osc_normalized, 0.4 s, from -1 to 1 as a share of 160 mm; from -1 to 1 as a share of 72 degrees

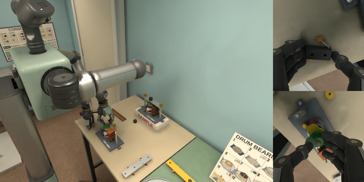R 335 6 136, 5 -2 -100, 88 -48 5, 22, tips 0 -20 145, 23 15 146, 0 20 148, -23 13 146. L 274 186 18, 1 0 -100, -54 -84 0, 49, tips 0 34 145, 23 -33 147, 0 -33 147, -23 -33 147. Base. Camera -56 -811 939, 53 66 -53, 78 -62 0

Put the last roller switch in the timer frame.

[-0.004, 0.002, 0.129, 0.000, 0.000, 0.000, 0.48, 0.000, -0.017, -0.003, 0.000, 0.037, 0.000, 0.000, 0.016, -0.003, 0.000, 0.046, 0.000, 0.000, 0.000, 0.000, 0.000, 0.000, 0.000, 0.52, 0.000, -0.037, -0.010, 0.000, 0.027, -0.006, 0.000, 0.041, -0.005, 0.000, 0.027, -0.003, 0.000, 0.000, 0.000]
